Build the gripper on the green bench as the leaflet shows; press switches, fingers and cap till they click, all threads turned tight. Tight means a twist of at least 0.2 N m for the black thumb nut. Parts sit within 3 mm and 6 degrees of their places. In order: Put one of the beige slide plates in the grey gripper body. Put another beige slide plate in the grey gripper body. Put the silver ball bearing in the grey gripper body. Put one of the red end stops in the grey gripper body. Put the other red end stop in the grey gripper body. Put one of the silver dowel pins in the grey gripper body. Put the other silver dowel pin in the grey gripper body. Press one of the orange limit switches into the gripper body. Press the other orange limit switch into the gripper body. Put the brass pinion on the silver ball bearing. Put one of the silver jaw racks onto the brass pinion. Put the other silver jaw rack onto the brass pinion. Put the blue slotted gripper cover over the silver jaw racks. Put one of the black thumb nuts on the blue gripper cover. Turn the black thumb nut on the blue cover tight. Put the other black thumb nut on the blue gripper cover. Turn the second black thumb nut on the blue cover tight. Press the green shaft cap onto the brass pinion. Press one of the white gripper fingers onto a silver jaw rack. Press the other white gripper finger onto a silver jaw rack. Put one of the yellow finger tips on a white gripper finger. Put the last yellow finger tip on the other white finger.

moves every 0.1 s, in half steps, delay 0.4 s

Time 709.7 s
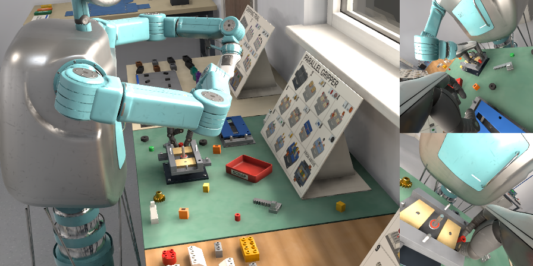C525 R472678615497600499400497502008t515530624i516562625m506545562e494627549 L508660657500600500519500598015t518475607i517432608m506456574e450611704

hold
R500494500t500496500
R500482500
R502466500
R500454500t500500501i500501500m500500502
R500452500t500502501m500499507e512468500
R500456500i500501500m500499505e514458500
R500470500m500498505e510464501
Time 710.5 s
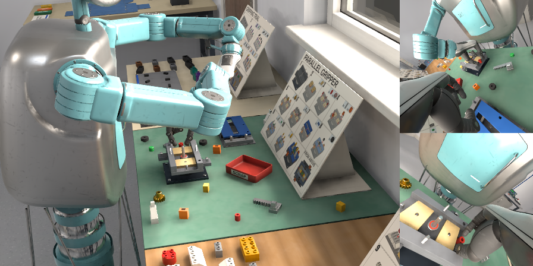C525 R472675615497600499400497502012t515527624i515564626m506544562e495625549 L508660657500600500519500598015t518475607i517432608m506456574e450611704

R500486500m500500506
hold
hold
R511496475t500498500i500502500m500501502
R523492447
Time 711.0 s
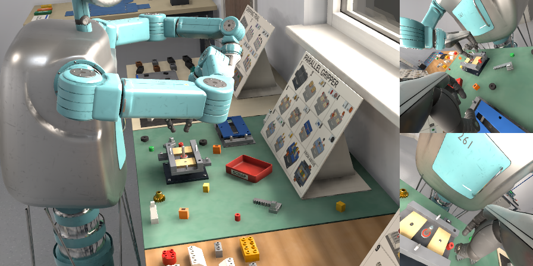C525 R472665615497600499400497502011t515528625i515565626m506542569e497617548 L508660657500600500519500598015t518475607i517432608m506456574e450611704

R537494422
R542496409500498502500
R545500401e514496407
R546502399500498502500e508494406
R548506399e500496409
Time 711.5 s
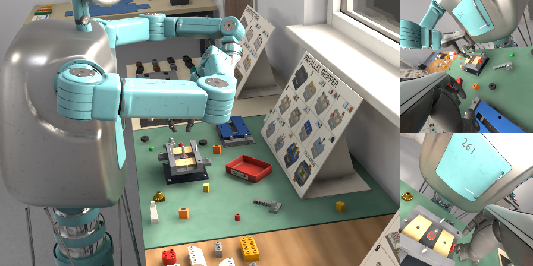C525 R475664608497600500400497502014t515527625i515567626m506544574e500618539 L508660657500600500519500598015t518475607i517432608m506456574e450612704

R548508399500498502500e493498414
R546512399e489498418
R546514399498498502500e486500423
R545518401498498502500e483500429
R545522403e480500435
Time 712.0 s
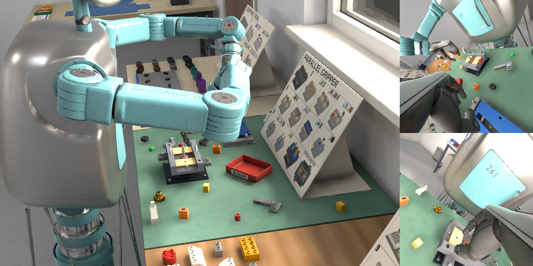C525 R488664581496600500400496501014t515526625i515567626m506544574e501617514 L508660657500600500519500598015t518475607i517432608m506456574e450611704

R545528403500498502500e478500441
R545532405
R542540411
R537548422
R523550447
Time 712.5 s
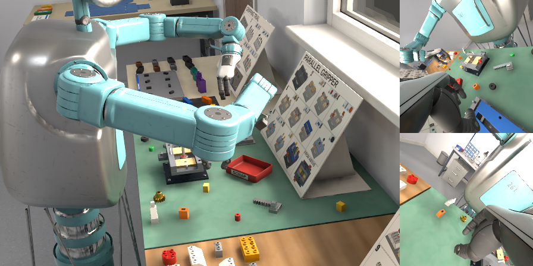C525 R500669554494600500400494500014t515526625i515567626m506544574e496617494 L508660657500600500519500598015t518475607i517432608m506456574e450612704

R514542472498498500500
R506526489
hold
hold
hold
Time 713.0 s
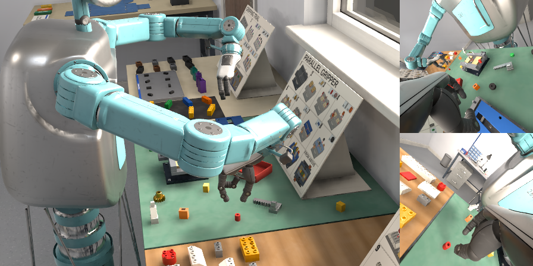C525 R509681535493600500400493499014t515526625i515567626m506544574e492621488 L508660657500600500519500598015t518475607i517432608m506456574e450612704

R502514500
R502530500
R500532500
R498524500
R500514500
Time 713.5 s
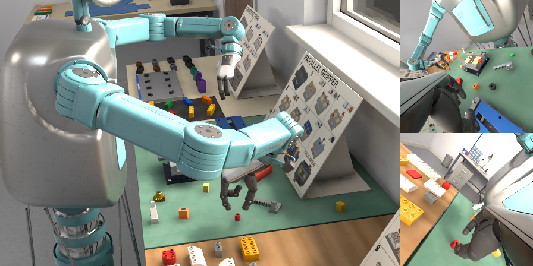C525 R509683534493600500400493498014t515526625i515567626m506544574e492621488 L508660657500600500519500598015t518475607i517432608m506456574e450612704

hold
hold
hold
Rt500507500i500494500
hold
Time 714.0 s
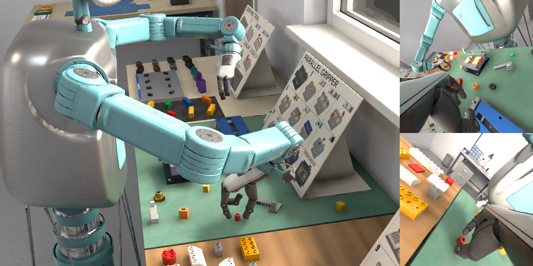C525 R509689534493600500400493498014t515526625i515567626m506544574e492624490 L508660657500600500519500598015t518475607i517432608m506456574e450612704

Rt500507500i500494500
Rt500506500i501493500
Rt500506500i501494500
Rt500502499i500497499
Rt501506498i501494498m500500499
Rt501510496i501491496m500500497
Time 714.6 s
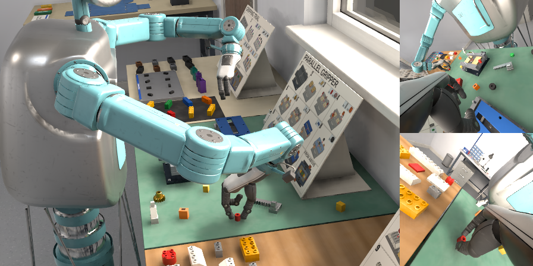C525 R509689534493600500400493498004t515534625i515561626m506544574e492624490 L508660657500600500519500598015t518475607i517432608m506456574e450612704

Rt501512496i502489496
Rm500500497
R500492500m500500497e502490498
R500476500m500500497e503482494
R500462500m500500497
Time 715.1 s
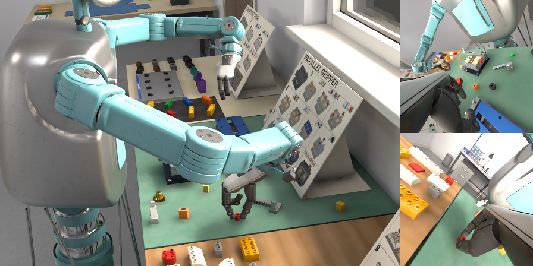C525 R509689534493600500400493498001t515535624i516559625m506544572e492624489 L508660657500600500519500598015t518475607i517432608m506456574e450612704

R500458500
R500468500m500500497
R500484500
hold
Rm500500497
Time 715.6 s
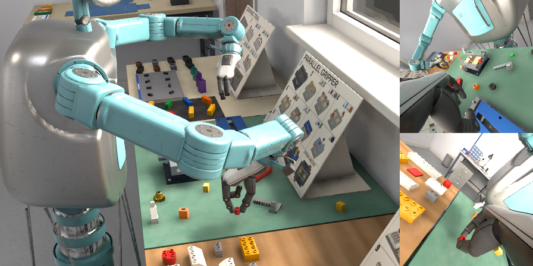C525 R509682534493600500400493498001t515535624i516559625m507544568e492620488 L508660657500600500519500598015t518475607i517432608m506456574e450612704

hold
R493494509
R482484528500498500500
R469472548502496500500
R457466565502494500500
R452464574500494500500e516492530
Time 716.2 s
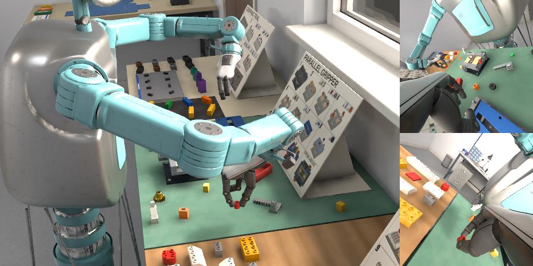C525 R509680534493600500400493498001t515535624i516559625m507544564e492620488 L508660657500600500519500598015t518475607i517432608m506456574e450612704

R449466578500494500500e519490539
R447470580502494500500
R445474579502494500500
R445478581502494500500
R445484583502492500500
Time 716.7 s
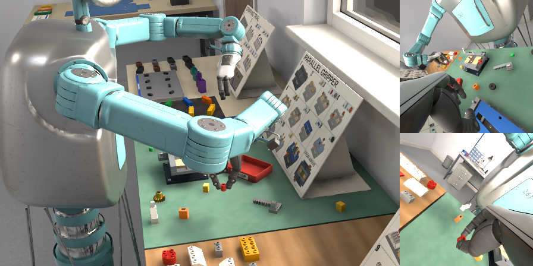C525 R499672549494600500400494494001t515535624i516559625m507544563e496618495 L508660657500600500519500598015t518475607i517432608m506456574e450611704

R447498582502494500500e515504571
R452512574500494500500
R464524556
R477532533502498500500t502511497m500501499
R490528515
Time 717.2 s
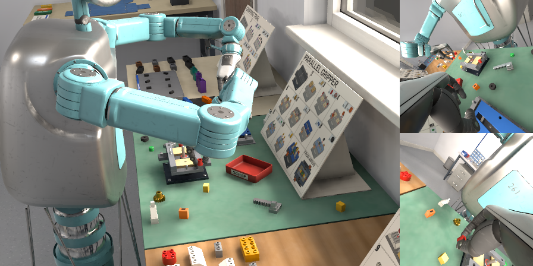C525 R484667572494600500401494487001t515535624i516559625m507544563e501619511 L508660657500600500519500598015t518475607i517432608m506456574e450612704

hold
hold
R500500500
hold
R500502500
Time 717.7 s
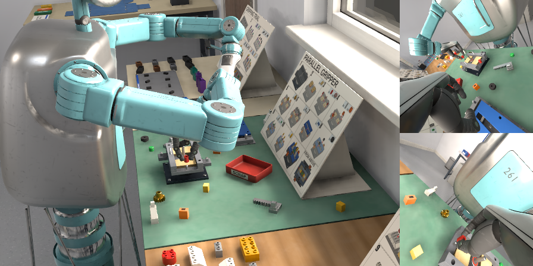C525 R478673582494600500401494485002t515535625i516559625m507545562e500623520 L508660657500600500519500598015t518475607i517432608m506456574e450612704

R500506498
R498510498
R500510500498500500500
R500510500
R500510500
R500508500
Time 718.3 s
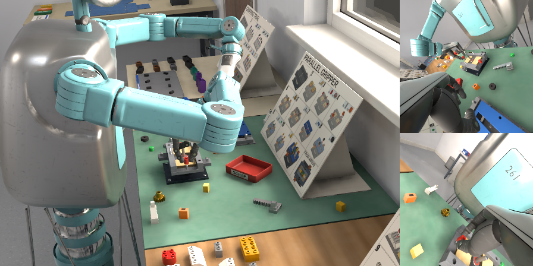C525 R477674582494600501401495485002t515535625i516559625m507545562e500624519 L508660657500600500519500598015t518475607i517432608m506456574e450612704

hold
hold
hold
R500504500
R500508500
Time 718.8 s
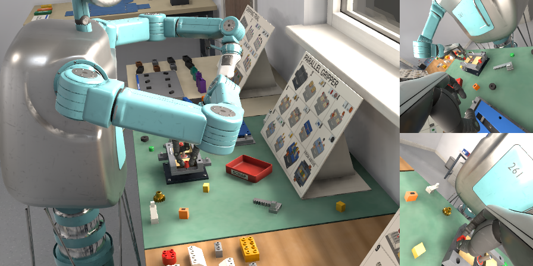C525 R477676582495600500401495485002t515535625i516559625m507545562e500625520 L508660657500600500519500598015t518475607i517432608m506456574e450612704

R500510500
R500508500
hold
hold
hold
Rt501505498i501495498
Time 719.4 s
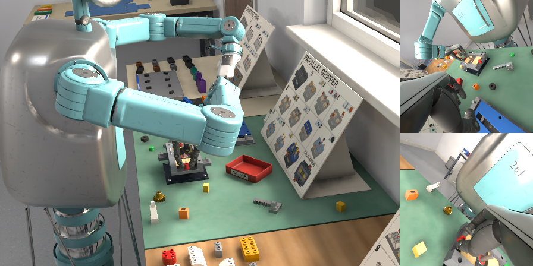C525 R477678582494600500401494485002t515535625i516559625m507545562e500626520 L508660657500600500519500598015t518475607i517432608m506456574e450612704

Rt499500500i500499500
Rt500499500i500501500
Rt500499500i500502500
Rt501498500i500502500
Rt500497500i499503500
Rt500494500i499505500m500499504
Rt500496500i500503500
Rt500496500i500502500m500499508
Rt500495500m500500505
Rt499495500i499502500
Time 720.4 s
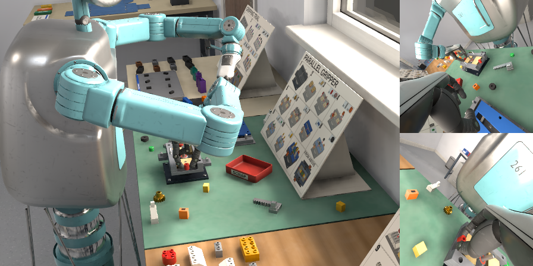C525 R477678582494600500401495485007t516532625i515563626m507545563e500626520 L508660657500600500519500598015t518475607i517432608m506456574e450612704

Rt499494500m500500502
R502494500i499503500m499500502
R502482500t499493501
R500466500m500500502
R500454500t499495501i500499500m500500502
R500450500t500500501i500499500m500500502e508470499
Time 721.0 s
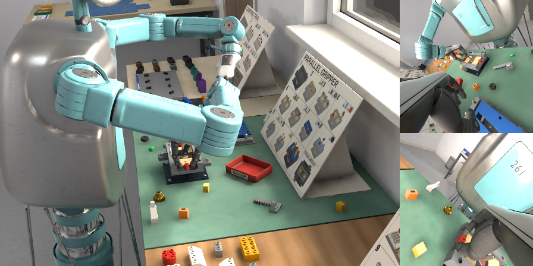C525 R477678582495600500401495485008t515531623i515564625m507544571e500625520 L508660657500600500519500598015t518475607i517432608m506456574e450612704

R500454500t500503500
R500470500t501504500m500500501
R500488500
hold
hold
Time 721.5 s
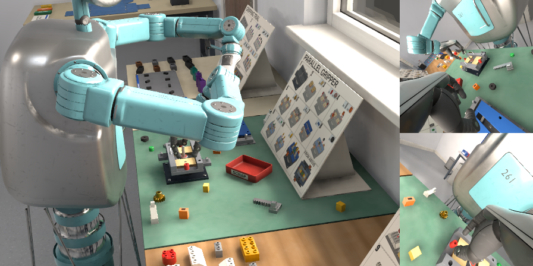C525 R478667582495600500401495485015t514525625i515566625m506544573e501619520 L508660657500600500519500598015t518475607i517432608m506456574e450611704

Lt499501501i499498502
Lt500506508i498491510
Lt500519516i497478517
Lt501528516i499471514
Lt501530508i501476506
Lt498519501i501488500
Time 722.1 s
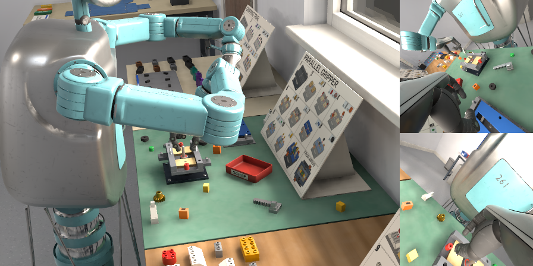C525 R477665582495600500401495485012t515528625i515566625m506544574e501619520 L508660657500600500519500598018t517476609i516429611m506456574e450612704

Li500494498
Lt497504499
Li500497499
hold
Lt500501500
